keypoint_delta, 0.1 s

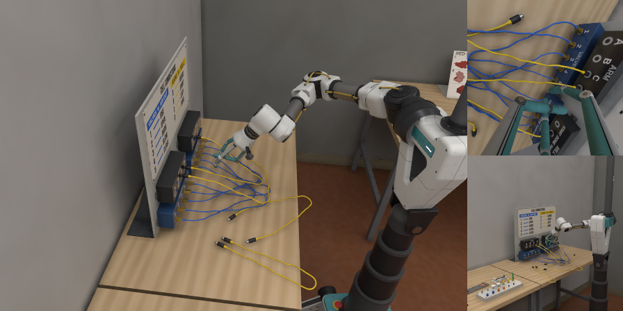R -28 893 1099, -54 83 13, -80 -56 21, 35, tips 0 41 169, 14 8 200, -13 8 200. Base. Camera 1052, 2 61 79, 100 -3 0

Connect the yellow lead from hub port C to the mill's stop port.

R521501532506498517519504531t500500500i500500500m500500500 B500500500
